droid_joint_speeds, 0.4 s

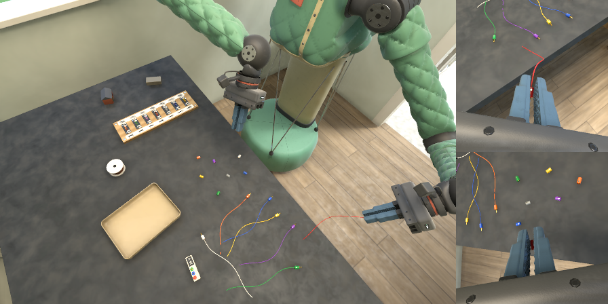R joints 101 19 -102 118 -117 69 105, 656 163 149, 48 25 -84, 10 -97 -23, 7. L joints -9 49 35 118 -94 83 -51, 593 587 117, 58 -48 -66, -77 -58 -27, 7. Torso joints 578. Camera 998 452 742, -37 -35 -86, -72 70 3

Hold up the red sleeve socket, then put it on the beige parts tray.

[-0.07, 0.13, 0.22, -0.17, 0.50, -0.53, -0.78, 1.00, 0.02, -0.09, 0.17, 0.21, 0.15, -0.04, -0.37, 1.00, -0.002]
